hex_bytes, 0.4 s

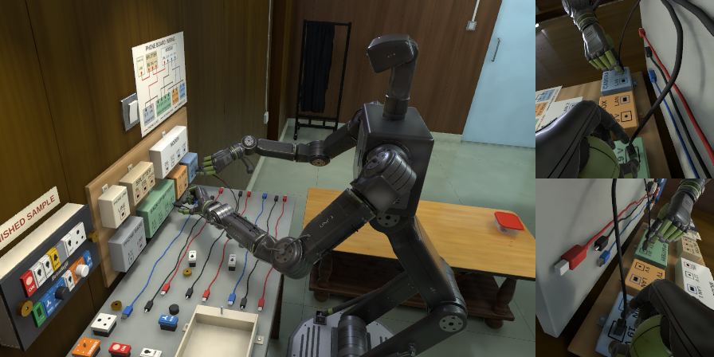R -240 708 1401, -92 36 13, -14 0 -99, 19, tips 15 24 124, 16 71 125, 6 44 74, -10 40 66, -22 39 59. L -259 716 1139, -90 37 24, -15 25 -96, 12, tips 15 -27 124, 15 -65 125, 6 -44 74, -10 -40 66, -21 -39 59. Base. Camera 794, 2 46 89, 100 -5 0

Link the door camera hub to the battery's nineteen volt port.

800800800800800800CE58008008008008008008008008008008008008008008008057FF805800800800E9A8037D280780182280880380580A7FD8007F3800800800800800800
